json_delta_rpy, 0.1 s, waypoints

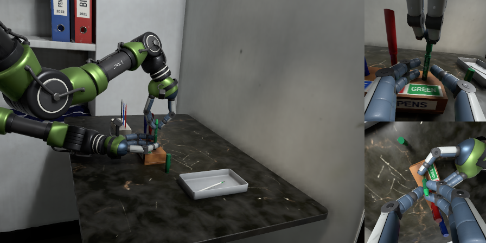R 574 144 883, -8 5 -100, -98 20 9, 0, tips 0 -9 146, 12 10 147, -12 5 145. L 564 143 818, 100 8 0, 8 -100 0, 18, tips 0 18 146, 12 -17 147, -12 -17 146. Base. Camera 347 -709 1161, 33 90 -29, 94 -31 9

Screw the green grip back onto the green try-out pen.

{"right": {"position": {"x": 0.0, "y": -0.1, "z": -0.1}, "rotation": {"roll": -0.8, "pitch": 0.1, "yaw": 0.0}, "thumb": {"thumb_x": 0.0, "thumb_y": -0.7, "thumb_z": -0.1}, "index": {"index_x": 0.0, "index_y": 0.8, "index_z": -0.2}, "middle": {"middle_x": 0.0, "middle_y": 0.3, "middle_z": 0.1}}, "left": {"position": {"x": 0.1, "y": 0.0, "z": 1.1}, "rotation": {"roll": 0.0, "pitch": 0.1, "yaw": 0.4}, "thumb": {"thumb_x": 0.0, "thumb_y": 0.1, "thumb_z": 0.0}, "index": {"index_x": 0.0, "index_y": 0.8, "index_z": 0.0}, "middle": {"middle_x": 0.0, "middle_y": 0.5, "middle_z": 0.0}}, "base": {"forward": 0.1, "left": -0.7, "turn_left": 0.0}}
